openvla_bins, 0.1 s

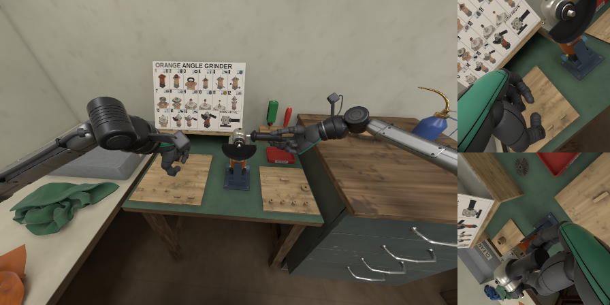R 149 -54 520, -100 -3 9, 7 46 88, 21, tips 15 29 124, 25 65 125, 6 66 125, -10 41 57, -21 40 52. L -136 42 436, 0 76 65, -27 62 -74, 7, tips 18 -31 106, 18 -63 108, 6 -44 74, -10 -40 66, -21 -39 59. Base. Head 0 31. Camera 516, 0 -77 -64

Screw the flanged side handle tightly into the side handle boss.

128 128 128 86 127 132 17 128 128 128 128 128 128 128 128 128 128 128 128 128 129 127 128 128 128 128 128 128 21 128 128 128 128 128 128 128 128 128 128 128 128 128 128 128 128 128 128 128 128
